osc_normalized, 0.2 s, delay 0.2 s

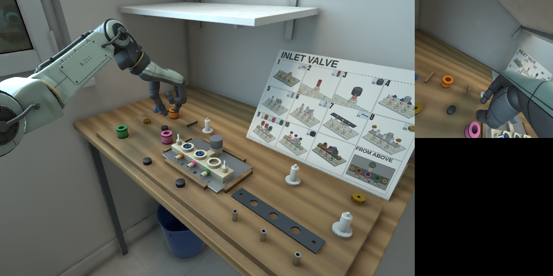R 557 -311 118, 2 -5 -100, 34 -94 5, 7, tips 19 38 149, 21 75 150, 8 52 90, -13 49 79. Base. Camera -176 -351 448, 85 -8 -52, -11 -99 -2

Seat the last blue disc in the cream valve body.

[0.266, 0.089, -0.026, 0.016, 0.010, 0.021, 0.88, 0.000, 0.000, 0.000, 0.000, 0.000, 0.000, 0.000, 0.000, 0.000, 0.000, 0.000, 0.000, 0.000, 0.000, 0.000]
